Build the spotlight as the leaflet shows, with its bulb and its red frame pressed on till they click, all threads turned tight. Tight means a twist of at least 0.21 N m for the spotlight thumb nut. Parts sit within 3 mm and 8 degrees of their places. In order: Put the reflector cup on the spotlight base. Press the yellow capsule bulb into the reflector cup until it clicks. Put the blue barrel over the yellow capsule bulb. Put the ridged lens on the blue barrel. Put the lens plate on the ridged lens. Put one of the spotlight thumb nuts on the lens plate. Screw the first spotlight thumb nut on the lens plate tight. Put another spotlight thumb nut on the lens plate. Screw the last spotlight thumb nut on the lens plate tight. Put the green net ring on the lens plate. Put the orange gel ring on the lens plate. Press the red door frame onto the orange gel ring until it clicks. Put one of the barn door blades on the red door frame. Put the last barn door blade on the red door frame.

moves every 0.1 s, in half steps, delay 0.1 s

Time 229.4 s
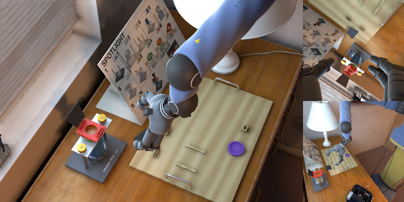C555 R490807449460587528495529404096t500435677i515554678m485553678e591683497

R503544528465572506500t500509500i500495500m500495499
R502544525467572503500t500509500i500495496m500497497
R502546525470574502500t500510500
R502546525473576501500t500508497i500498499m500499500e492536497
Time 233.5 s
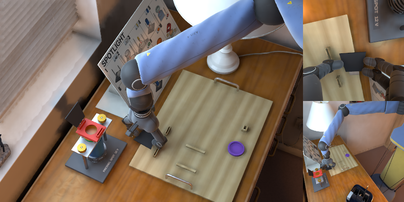C555 R491861473505600508424499565050t500462664i515535661m485533661e579722488

R503484499
R501476498
R501472496
R501472496
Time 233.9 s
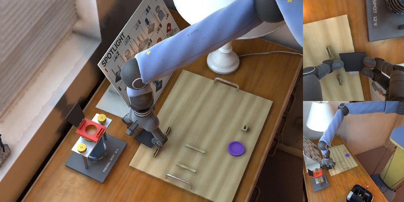C555 R492860473505600508424499565048t500462662i515534661m485533660e579720489

R501480498
hold
hold
hold
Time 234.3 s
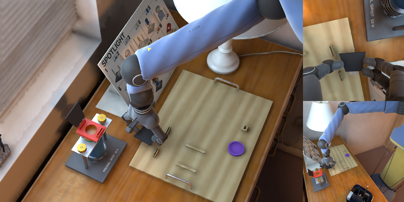C555 R492855473505600508424498565048t500462662i515534661m485533660e580718489

hold
hold
R501496498
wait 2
R503486499502504504500
R506476499503510509500
R512472500505520518500
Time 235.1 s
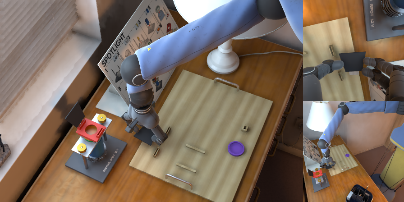C555 R491855473505600508424498565048t500462662i515534661m485533660e581718490

R516476501508528524500
R519482503509532530500
R518486502507532533500e576502526
R517490504504532534500
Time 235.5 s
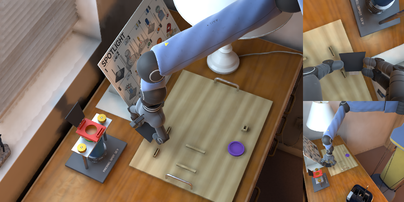C555 R494850474490598514439483578048t500462662i515534661m485533660e594718495

R515490503503532535500
R518490502503532535500
R518490502500530536500
R516492501498530537500
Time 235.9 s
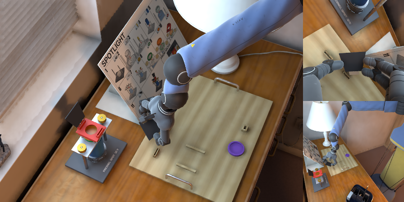C555 R496849475471593522465469588048t500462662i515534661m485532660e610719500

R518492502498530537500e588526507
R518492502496528538500
R518492502495526540500
R516492501493526541500
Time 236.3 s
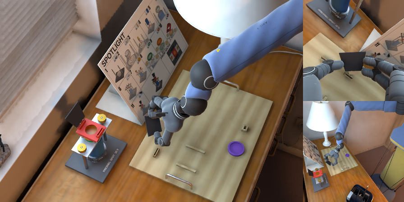C555 R499847476454584528494465594048t500463662i515534661m485532660e627723501

R515492503493524541500
R517492504492524542500
R517492504492522542500
R517494504489520543500e538522494
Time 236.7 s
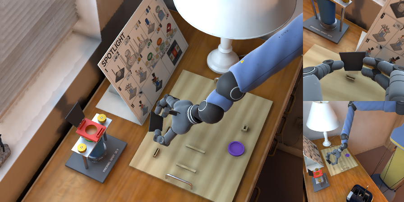C555 R502846477441573533517471594047t500463662i515533661m485531660e640726501

R517494504489520543500
R517496504488518544500
R517502504487516542500t500503498i500496499m500498499
R512508503491512532500
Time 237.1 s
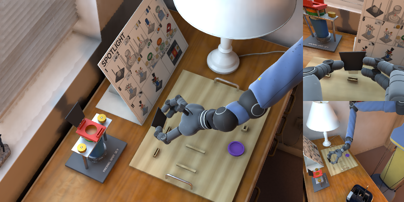C555 R504844478428558538538488592047t500463662i515533660m485531660e646732500

R507512500496508521500
R503510499500504512500
hold
R501498498502500504500
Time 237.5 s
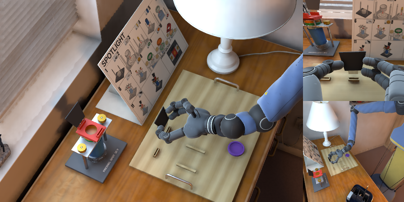C555 R507846479421545540546503589047t500463661i515533660m485531660e647738497

hold
hold
R503504495504500498500
R507510493506500494500
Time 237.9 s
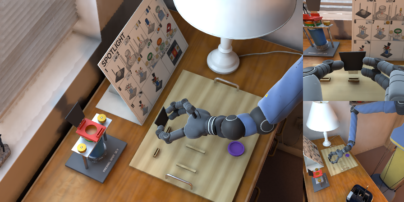C555 R507846480420544540546503589047t500463661i515533660m485531660e647739497

R509512494506500494500
R509510494506500494500
R506506494
R502500497
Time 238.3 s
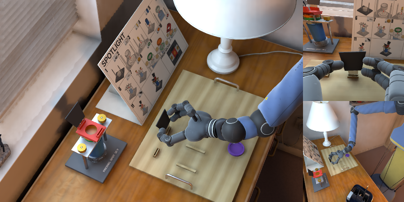C555 R508849479421545542546497589047t500463661i515533660m485531660e646740497

R501500498
R501502498e494496501
R501502496
hold
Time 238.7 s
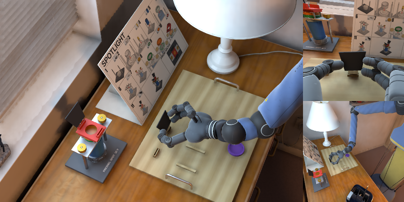C555 R508850479422546542546497589047t500463661i515533660m485531660e645741496

R502500497493500503500
R503500499487500506500
R503500502484500506500
R503498502487500506500
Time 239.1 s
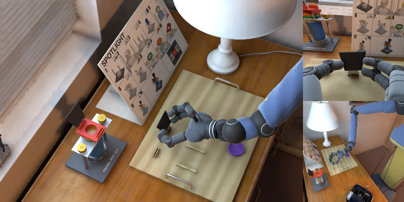C555 R508851479421546541546502589047t500463661i515533661m485531660e646740497

R502498501492498505500
hold
R501496498499500502500
Rt500504498i500495498m500497499
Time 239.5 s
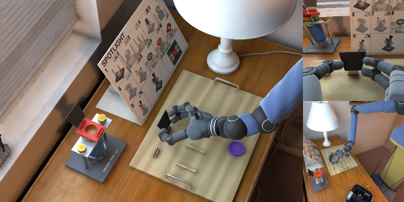C555 R509851480419546537546509589047t500463661i515533661m485531660e648739497

hold
hold
R501500498
R501504498
R502506497
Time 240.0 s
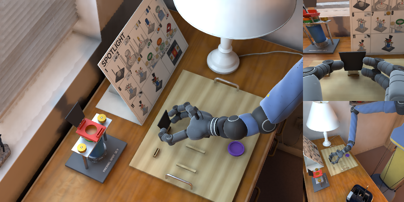C555 R509851480419546537546509588047t500463661i515533661m485531660e648739497

R501504496t500504499i500496499m500498500
R499502497t500502503i500499503m500501504
Rt500497509i500501506m500505508
Rt500493511i500509512m500507510
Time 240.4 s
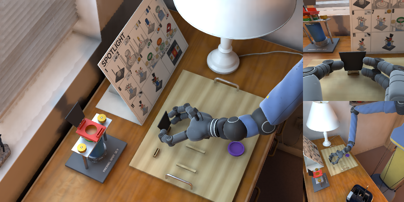C555 R509853480419546537546509588046t500463661i515533661m485532661e647740496

R501496498t500492508i500510510m500511510
Rt500494504i500510509
Rt500494502i500504503
Rt500498500i500500501m500501501
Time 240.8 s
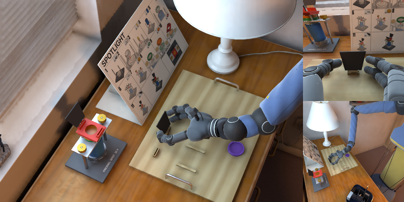C555 R509853480419546537546509588065t500456672i515544673m485542672e647740496

Ri500498499
Rt500503499
hold
R502496497t500501500
